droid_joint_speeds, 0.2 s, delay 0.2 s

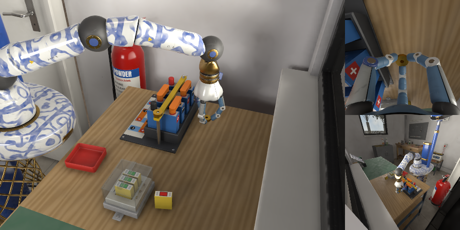R joints -18 63 7 43 -6 73 62, 662 228 57, 2 1 -100, 77 -63 1, 23, tips 0 -20 146, 17 10 145, -16 9 146. Torso joints 481. Base. Camera 825 -585 692, -26 75 -61, 94 33 0

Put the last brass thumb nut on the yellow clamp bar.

[0.05, -0.37, 0.28, 0.35, -0.22, -0.08, -1.44, 0.94, 0.000, 0.000, 0.000, 0.000, 0.000, 0.000, 0.000, 0.000, 0.000, 0.000, 0.000, 0.000, 0.00]
